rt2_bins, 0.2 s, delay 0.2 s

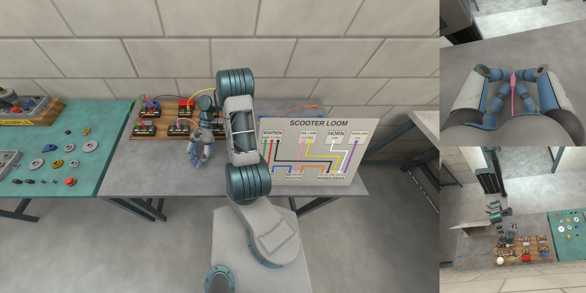R 367 275 874, -71 17 -68, 63 58 -51, 22, tips 0 -21 156, 20 0 156, 0 19 155, -19 0 155. Base. Head 2 56. Camera 10 165 1536, 56 2 -83, 3 -100 0

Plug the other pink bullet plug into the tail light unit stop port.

0 131 128 142 128 128 128 220 128 128 128 128 128 128 128 128 128 128 128 128 128 128 128 128 128
